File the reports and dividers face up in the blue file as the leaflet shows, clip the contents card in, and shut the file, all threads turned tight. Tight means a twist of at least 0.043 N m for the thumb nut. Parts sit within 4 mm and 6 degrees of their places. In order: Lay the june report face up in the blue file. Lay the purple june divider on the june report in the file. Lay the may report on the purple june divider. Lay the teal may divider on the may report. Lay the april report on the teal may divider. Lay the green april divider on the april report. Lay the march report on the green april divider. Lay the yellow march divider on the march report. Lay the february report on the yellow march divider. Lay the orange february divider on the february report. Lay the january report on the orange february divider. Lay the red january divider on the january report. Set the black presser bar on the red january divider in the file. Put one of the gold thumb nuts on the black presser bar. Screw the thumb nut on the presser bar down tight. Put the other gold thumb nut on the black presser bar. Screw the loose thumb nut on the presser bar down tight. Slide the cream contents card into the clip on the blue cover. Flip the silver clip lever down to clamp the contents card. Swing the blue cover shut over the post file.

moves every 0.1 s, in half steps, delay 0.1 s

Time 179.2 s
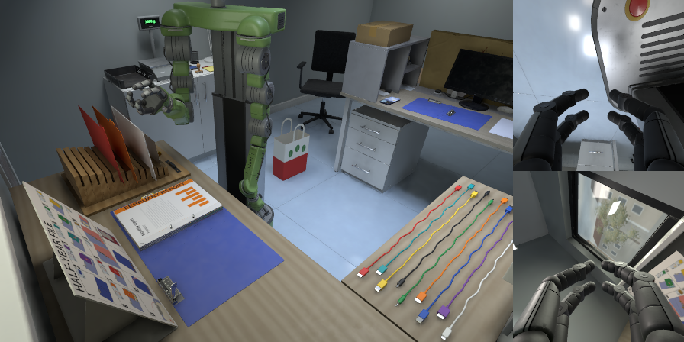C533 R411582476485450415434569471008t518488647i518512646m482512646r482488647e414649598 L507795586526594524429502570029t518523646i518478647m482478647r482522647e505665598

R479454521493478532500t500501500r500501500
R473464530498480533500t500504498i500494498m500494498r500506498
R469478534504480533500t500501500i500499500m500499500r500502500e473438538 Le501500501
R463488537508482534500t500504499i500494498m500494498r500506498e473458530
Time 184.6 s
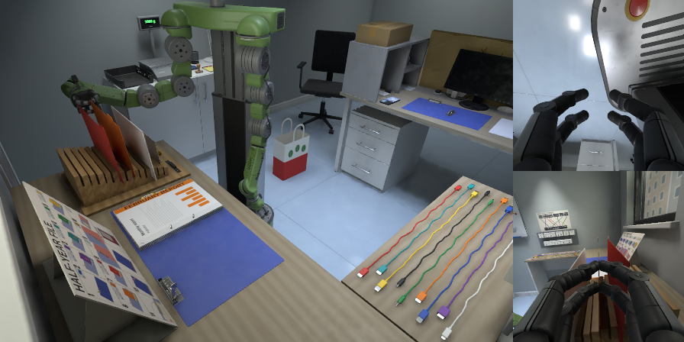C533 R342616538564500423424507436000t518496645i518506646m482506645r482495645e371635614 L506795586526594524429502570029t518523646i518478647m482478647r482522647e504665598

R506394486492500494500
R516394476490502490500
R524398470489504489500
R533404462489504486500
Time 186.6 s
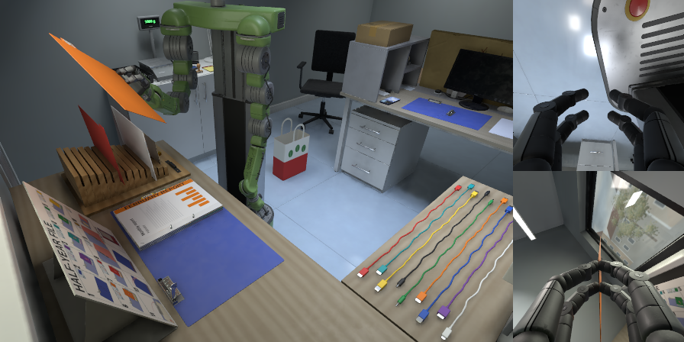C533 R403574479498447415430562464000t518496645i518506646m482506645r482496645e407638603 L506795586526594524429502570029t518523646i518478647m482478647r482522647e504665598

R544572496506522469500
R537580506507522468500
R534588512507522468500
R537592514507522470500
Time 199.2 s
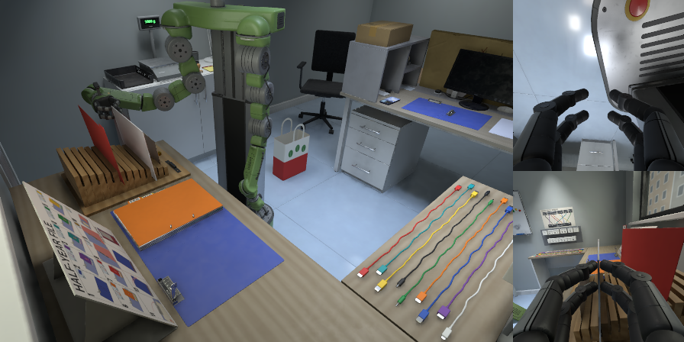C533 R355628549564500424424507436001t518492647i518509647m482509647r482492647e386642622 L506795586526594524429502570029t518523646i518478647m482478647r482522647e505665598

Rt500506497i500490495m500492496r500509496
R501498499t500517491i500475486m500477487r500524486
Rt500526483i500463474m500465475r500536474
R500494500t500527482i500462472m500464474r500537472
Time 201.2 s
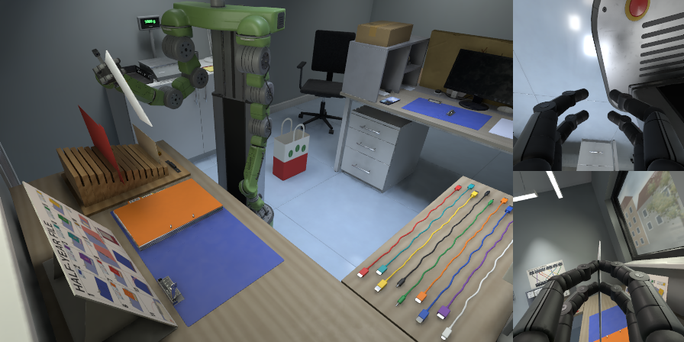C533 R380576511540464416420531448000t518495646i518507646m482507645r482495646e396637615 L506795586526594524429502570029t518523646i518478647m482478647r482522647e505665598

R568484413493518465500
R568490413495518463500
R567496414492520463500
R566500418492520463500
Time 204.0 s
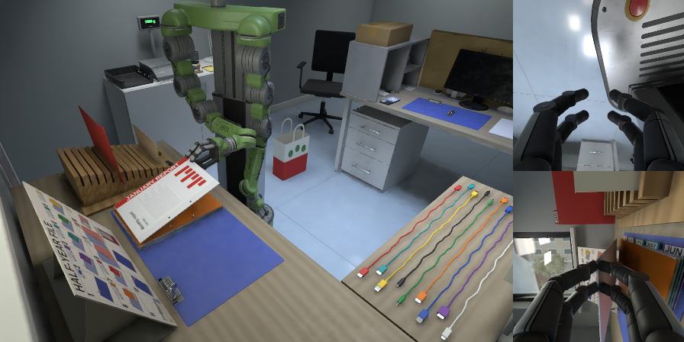C533 R441650494423501436500600502000t518493646i518506645m482506645r482494646e440646594 L507795586526594524429502570029t518523646i518478647m482478647r482522647e505665598

R497498503
R496498504496500501500
Rt501528482i500465476m500467478
hold
R499498501
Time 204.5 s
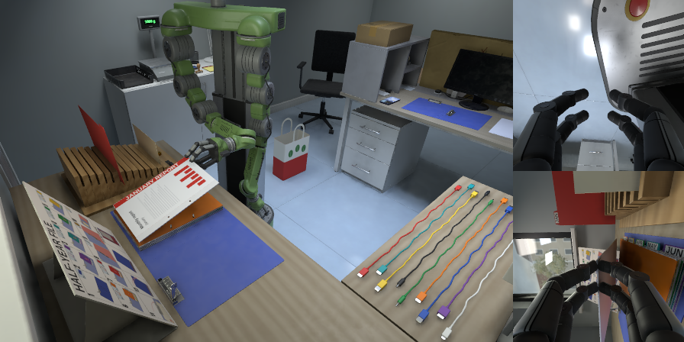C533 R440650494423500436499600501000t518493646i518506645m482506645r482494646e440646594 L507795586526594524429502570029t518523646i518478647m482478647r482522647e505665598

R499500501
R500512503500500500500
R501524504
R503530506500500500500
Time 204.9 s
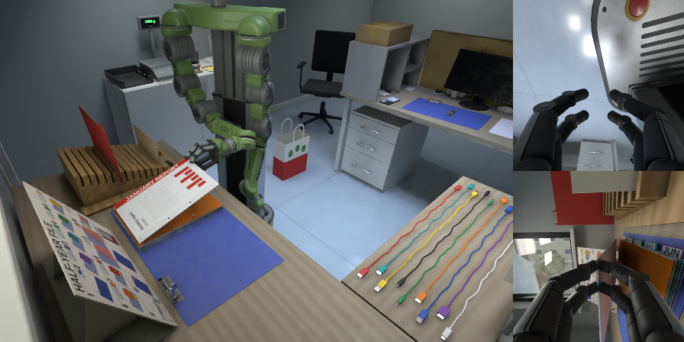C533 R440652494423501436499600502000t518493646i518506645m482506645r482494646e440646594 L507795586526594524429502570029t518523646i518478647m482478647r482522647e505665598

R503532506
R501532504501500499500
R503530503
R501526504501498499500
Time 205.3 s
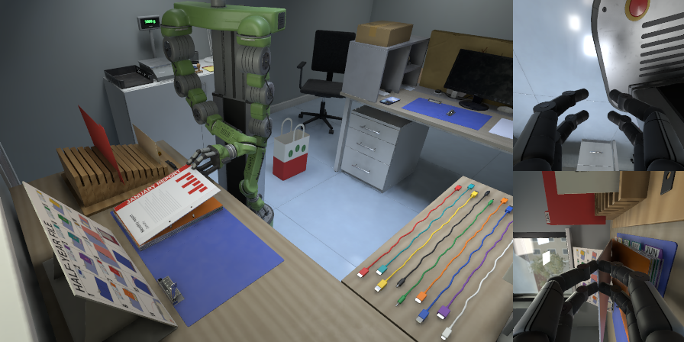C533 R441659495423501436500600502000t519494646i518506645m482506645r482494646e441647594 L507795586526594524429502570029t518523646i518478647m482478647r482522647e505665598

R501522504
R500516503501500499500
R501512501
R501512501
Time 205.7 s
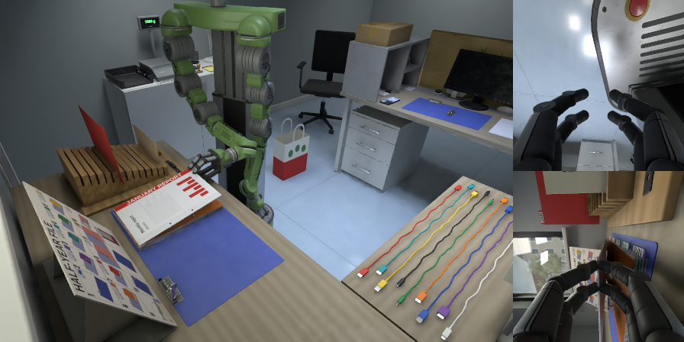C533 R442664495423502436500600503000t519494646i518506646m482506645r482494646e441647593 L507795586526594524429502570029t518523646i518478647m482478647r482522647e505665598

R500516503
R500512503504500501500
R500506503507500504500
R500502503508498506500
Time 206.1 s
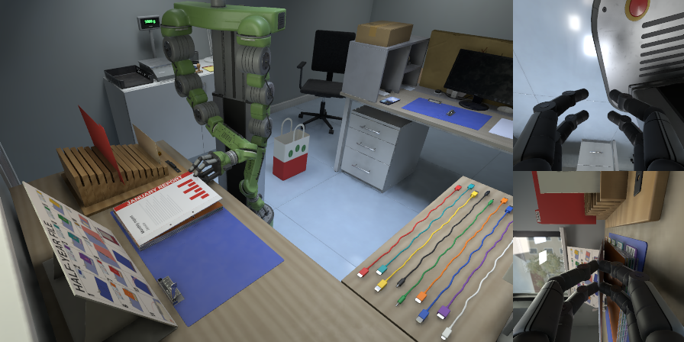C533 R442667495423503436499600505000t519494646i518506646m482506645r482494646e442647593 L507795586526594524429502570029t518523646i518478647m482478647r482522647e505665598

R500500500510498507500
R500498500511500509500
R501498501508500509500
R501498501506500506500
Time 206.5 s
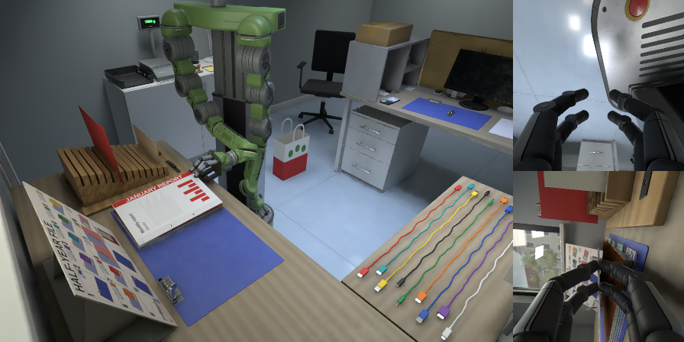C533 R442667495423503436494599512000t519495646i518507646m482507645r482494646e442647593 L507795586526594524429502570029t518523646i518478647m482478647r482522647e505665598

hold
hold
hold
R499500501507502487500t500514492i500480490m500481491r500521488
R499502501516504473500t501500500i500499500m500499500r500501500
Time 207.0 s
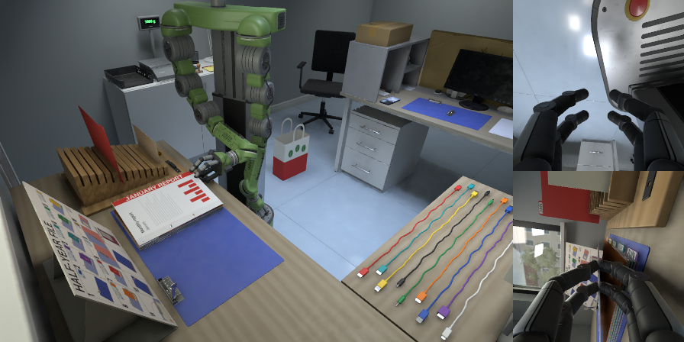C533 R442667495423502436492599514000t519495646i518507646m482507645r482494646e442647592 L507795586526594524429502570029t518523646i518478647m482478647r482522647e505665598

R499504501519506468500t500499500i500501500m500501500r500499500
R497506500519506468500t500498500i500501499m500501499r500499500
R497508500519504468500t500498500i500500499m500501499r500499500
R496508501517504469500t500501500i500497499m500498499r500501500
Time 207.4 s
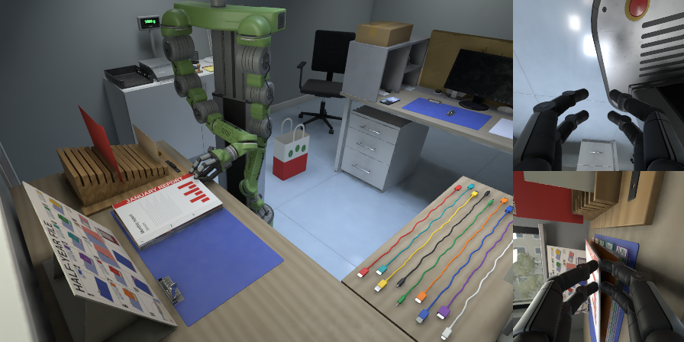C533 R442669495424526441513596525001t519493646i518510647m482510646r482492646e441645592 L507795586526594524429502570029t518523646i518478647m482478647r482522647e505665598

R497504503511502480500t500495500i500503499m500504499r500494499
Rt500494500i500505499m500507500r500492499
R499500501501502499500t500493501i500506499m500509501r500491500
Rm500509502r500495501
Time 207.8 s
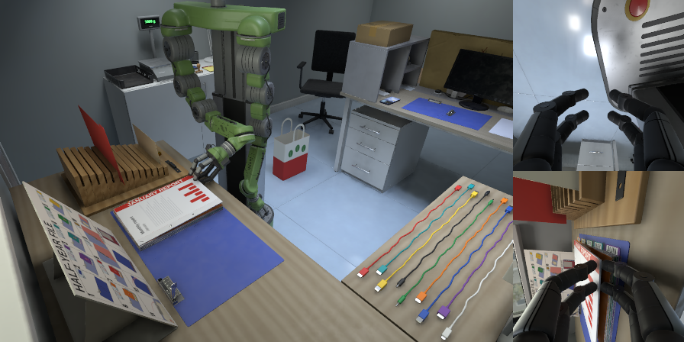C533 R442670495428542444527590533008t519489646i518513646m482511645r482488646e440644591 L507795586526594524429502570029t518523646i518478647m482478647r482522647e505665598

R499502501500500500500i500504500m500509502r500499500
R500502503t500499500m500510502r500501500
R504502507i500503501m500511503r500501500
R508502511
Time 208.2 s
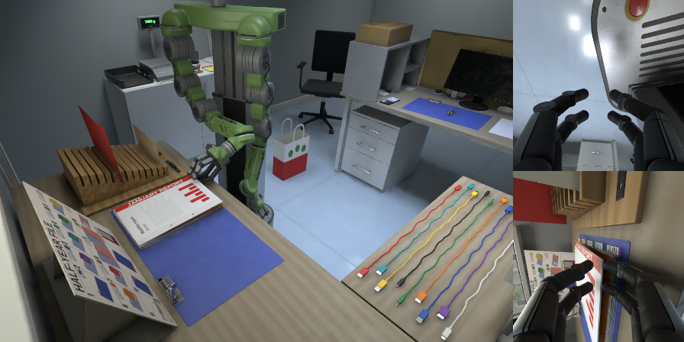C533 R442670495428542445528590532015t519485647i518516646m482513645r482484646e440643591 L507795586526594524429502570029t518523646i518478647m482478647r482522647e504665598

R515498516i500499501m500508503
R520492520i500498500m500499501
R515492516i500497500m500494499
Rm500493499
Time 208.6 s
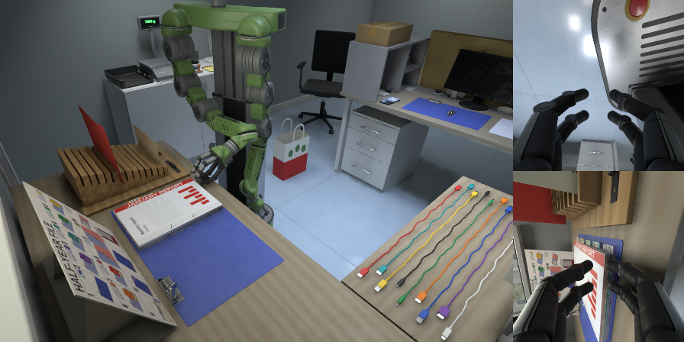C533 R446670498428542445528590533017t519485647i518518647m482523648r482484646e442643592 L507795586526594524429502570029t518523646i518478647m482478647r482522647e505665598

hold
hold
R477474489496494507500
R456450476490488515500
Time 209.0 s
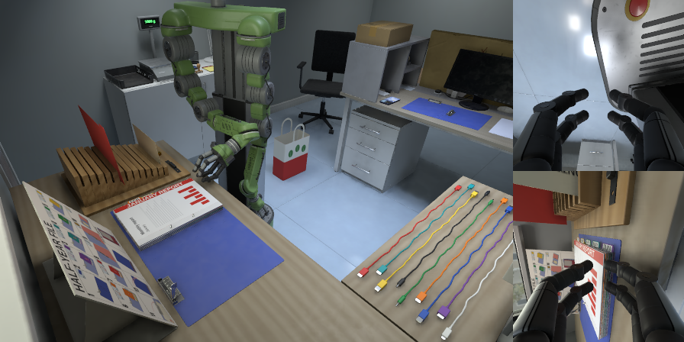C533 R446669499428542445528590533015t519485647i518516646m482516647r482484646e442643592 L507795586526594524429502570029t518523646i518478647m482478647r482522647e505665598

R444430469487486521500
R441420466486484525500
R441414463484482527500
R444414463484480530500
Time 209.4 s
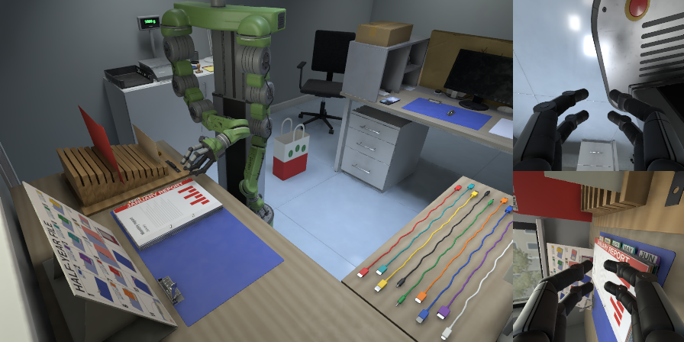C533 R436655492429527435512595527015t519485647i518515646m482516647r482484646e436646595 L507795586526594524429502570029t518523646i518478647m482478647r482522647e505665598

R446410466484478530500
R449408469484478530500t500503500i500497500m500497500r500502500
R455408471481480530500t500504499i500495498m500494498r500505498
R458410474481480530500t500512495i500483493m500482492r500517493
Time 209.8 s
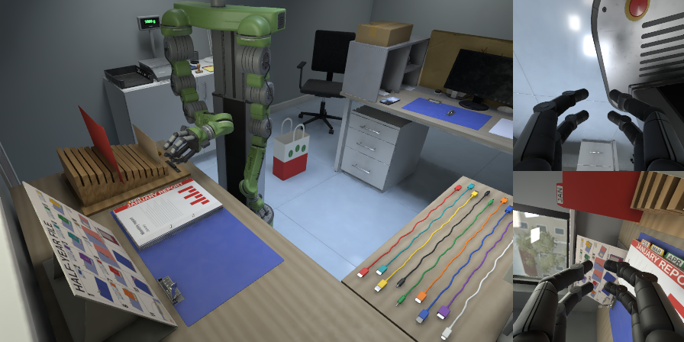C533 R425636483437506423488598517014t519485647i518515647m482516647r482484646e428648598 L507795586526594524429502570029t518523646i518478647m482478647r482522647e505665598

R463410477483478531500t500501499i500498499m500497499r500502499
R466412480483478531500t500507497i500490496m500490496r500510496
R470416484481478530500t500495503i500507504m500507504r500494504
R473416487481478530500i500506503m500506503
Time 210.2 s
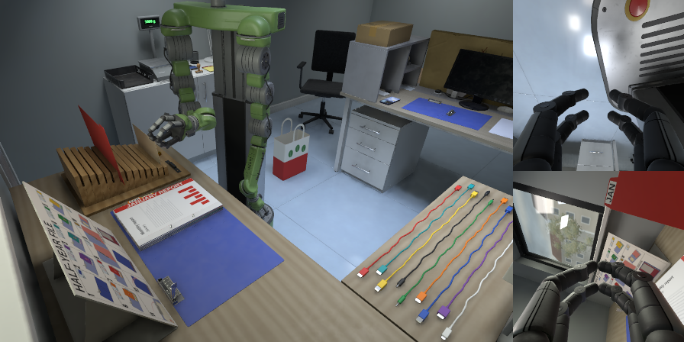C533 R417616478451483415465594502000t519491644i518507644m482507644r482492644e422650600 L507795586526594524429502570029t518523646i518478647m482478647r482522647e505665598

R477420491484478530500r500495503
R482422496484478530500m500503501
R483426500483478531500
R484428504483478531500
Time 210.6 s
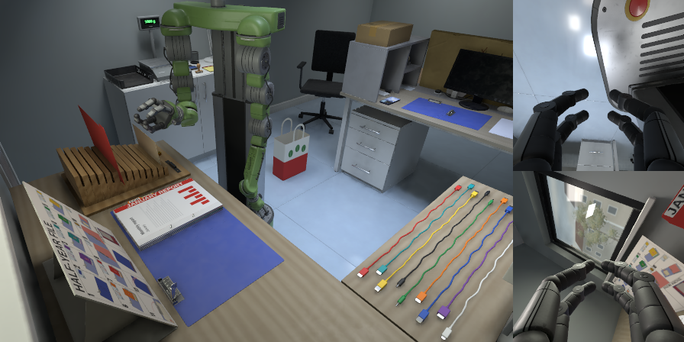C533 R413598475470464412447583484009t519488647i518512646m482512647r482488647e416649600 L507795586526594524429502570029t518523646i518478647m482478647r482522647e505665598

R484436507486478531500
R483442514488478531500
R477454522493478532500
R473464530497480534500t500502500i500498500m500498500r500501500
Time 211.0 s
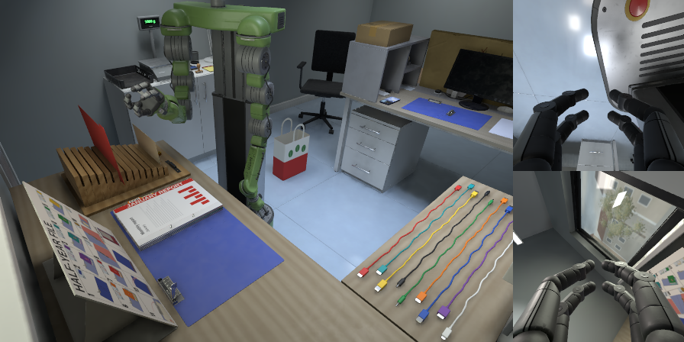C533 R410584476494451413434567467009t519488647i518513646m482512647r482488647e411646601 L507795586526594524429502570029t518523646i518478647m482478647r482522647e505665598

R466476534503480534500t500504498i500495498m500494498r500506498
R462486538505480534500t500502500i500498500m500498500r500501500e474466525
R459494541508482534500e473488515
R454502542510482535500m500502501
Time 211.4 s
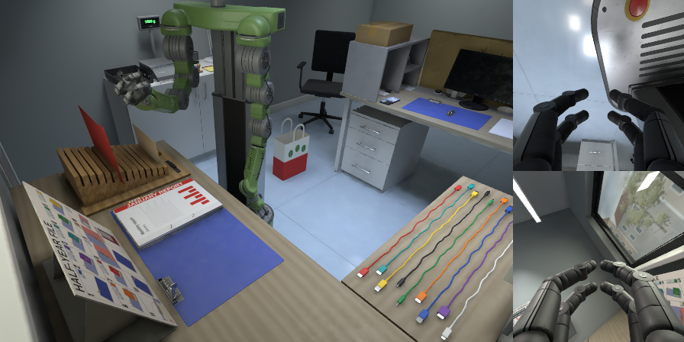C533 R403579483519453414425550457003t519490646i518510646m482509646r482491646e405636607 L506795586526594524429502570029t518523646i518478647m482478647r482522647e505665598

R447508549510482535500r500499500e467500501
R439514558510484535500e463502500 Le501500499
R430520566510486533500
R422524572508486528500
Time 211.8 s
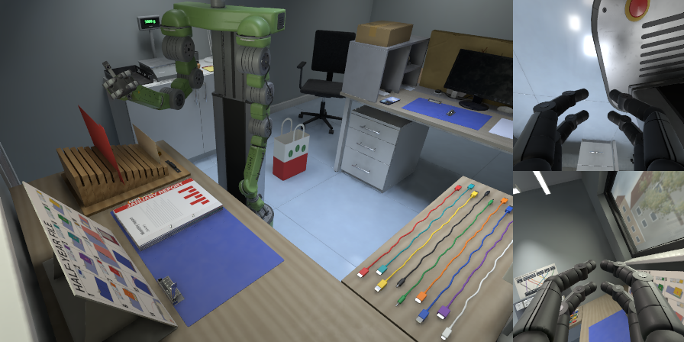C533 R392581493539468414420534451005t519490647i518511646m482510647r482489646e399636609 L506795586526594524429502570029t518523646i518478647m482478647r482522647e505666598

R420530573507490524500
R419530572506492520500
R420530570506494517500
R420530570504496516500
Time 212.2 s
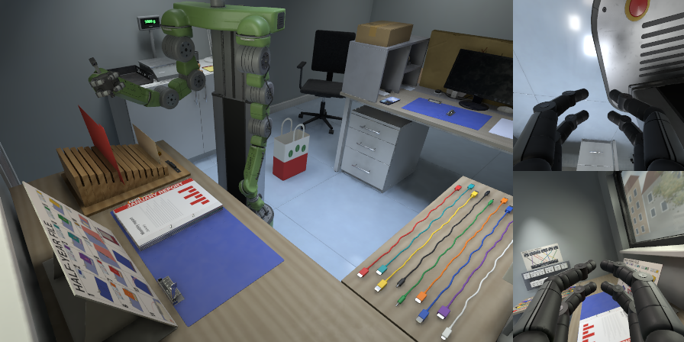C533 R375588508550481416418522447005t519490647i518511646m482511647r482489646e391635611 L506795586526594524429502570029t518523646i518478647m482478647r482522647e504665598

R420530570503498514500
R420530570504498513500
R420530570504496513500
R419532569504496513500
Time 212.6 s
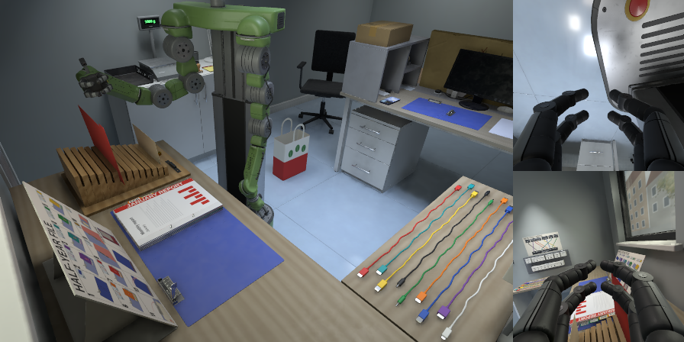C533 R358595524553489416417516446005t519490647i518511646m482511647r482489646e384635614 L506795586526594524429502570029t518523646i518478647m482478647r482522647e504665598

R418536565504496513500
R419542555504494513500
R425558532503490511500
R436574507500486508500
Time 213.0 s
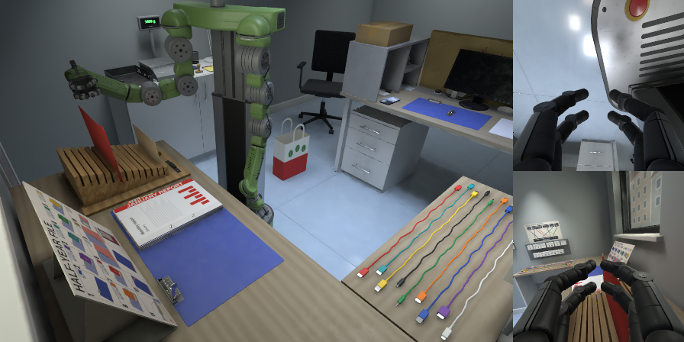C533 R340604537556497417418511444005t519490647i518511646m482511647r482489646e373632616 L506795586526594524429502570029t518523646i518478647m482478647r482522647e504665598

R456574481500486506500
R476562470500488503500
R494536477
hold
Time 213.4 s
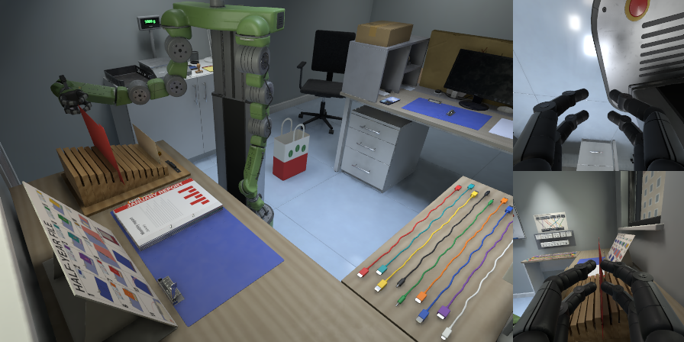C533 R330619536564499423423507436005t519490647i518511646m482511647r482489646e361630612 L506795586526594524429502570029t518523646i518478647m482478647r482522647e505665598

hold
R503496503
R503498500
R511496489
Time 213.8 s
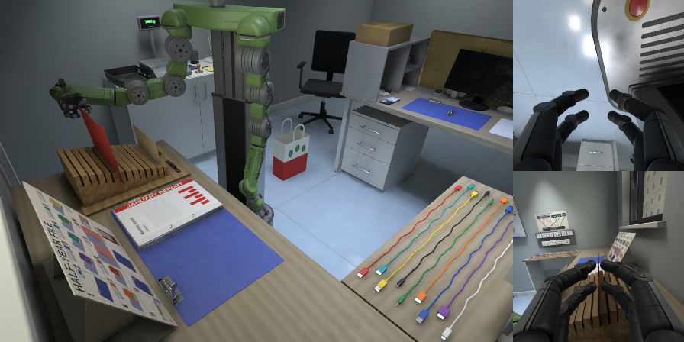C533 R330621535564499423424507436005t519490647i518511646m482511647r482489646e361630611 L506795586526594524429502570029t518523646i518478647m482478647r482522647e505665598

R521492479501500501500
R520492480
R514494489
R509496494
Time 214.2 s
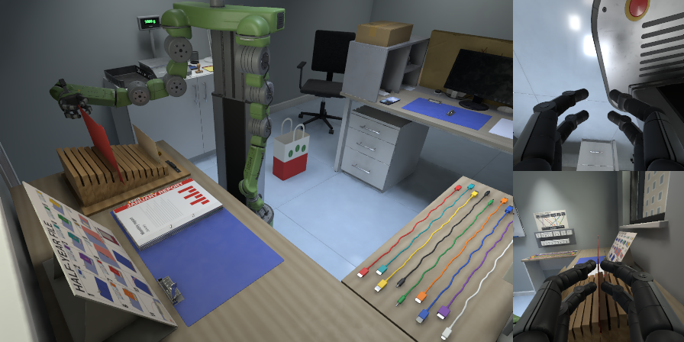C533 R332620531564500423424507436005t519490647i518511646m482511647r482489646e362630610 L506795586526594524429502570029t518523646i518478647m482478647r482522647e505665598

R507498496t500503500i500497500m500497500r500502500
Rt500506500i500495500m500495500r500504500
R504498499m500495500r500504500
R504498499t500502500i500495500m500495500r500505500
